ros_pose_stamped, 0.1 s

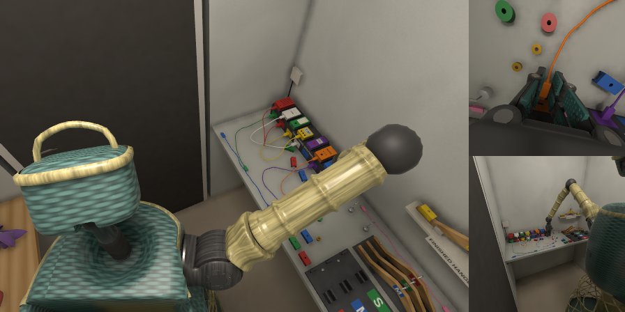R 473 -711 42, 0 0 -100, 90 44 0, 16. Base. Camera -158 -211 1180, 58 -6 -81, -2 -100 6
pose: {position: {x: 0.4729, y: -0.7105, z: 0.0421}, orientation: {x: -0.529, y: -0.849, z: -0.001, w: 0.001}}
gripper: {position: 0.0160}
base: {forward: 0.0000, left: 0.0000, turn_left: 0.000}

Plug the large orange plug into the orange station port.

pose: {position: {x: 0.4780, y: -0.7188, z: 0.0411}, orientation: {x: -0.529, y: -0.849, z: -0.002, w: 0.001}}
gripper: {position: 0.0000}
base: {forward: 0.0001, left: 0.0000, turn_left: 0.000}
